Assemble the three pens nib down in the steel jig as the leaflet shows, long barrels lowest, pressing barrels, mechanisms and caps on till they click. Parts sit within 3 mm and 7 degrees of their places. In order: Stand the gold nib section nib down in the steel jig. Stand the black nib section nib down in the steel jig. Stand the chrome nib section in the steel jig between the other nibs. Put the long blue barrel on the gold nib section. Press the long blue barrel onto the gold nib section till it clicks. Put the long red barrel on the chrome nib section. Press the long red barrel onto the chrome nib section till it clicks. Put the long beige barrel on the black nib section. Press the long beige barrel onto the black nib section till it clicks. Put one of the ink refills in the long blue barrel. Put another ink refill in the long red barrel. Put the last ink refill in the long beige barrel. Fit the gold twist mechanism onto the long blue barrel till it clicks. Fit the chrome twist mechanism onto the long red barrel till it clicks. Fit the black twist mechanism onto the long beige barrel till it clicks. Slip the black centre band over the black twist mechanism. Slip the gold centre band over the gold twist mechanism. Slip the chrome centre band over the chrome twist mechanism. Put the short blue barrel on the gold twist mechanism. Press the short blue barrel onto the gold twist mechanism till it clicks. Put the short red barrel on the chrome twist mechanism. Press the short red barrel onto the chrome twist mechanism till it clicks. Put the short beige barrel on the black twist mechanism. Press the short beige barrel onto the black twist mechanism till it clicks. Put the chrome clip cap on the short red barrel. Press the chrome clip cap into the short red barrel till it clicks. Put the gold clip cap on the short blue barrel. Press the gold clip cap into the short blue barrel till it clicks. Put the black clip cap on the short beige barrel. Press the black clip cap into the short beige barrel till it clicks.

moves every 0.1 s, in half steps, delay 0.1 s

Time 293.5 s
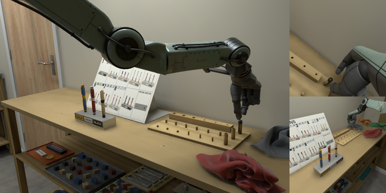C515 R582583484502600503563496577015t519533649i520581650m508553590r487548580e485515427

R499532501
R500526500
R500516500
hold
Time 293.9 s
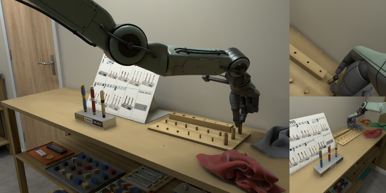C515 R582590484502600503562497578015t519533649i520581650m508553590r487548580e487513428

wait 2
Rt500501500
Rt500505500i500496500
Ri501493500
Rt500504500i501491500
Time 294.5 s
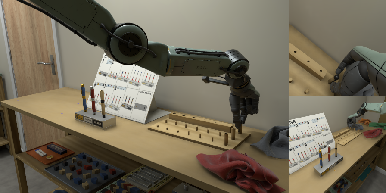C515 R582590485502600503562496578011t519535649i520579650m508553590r487548580e487513428

Rt500504500i500496500
Rt500504500i500497500
Rt500504500i500501500
Rt500502499i500496499m500499499
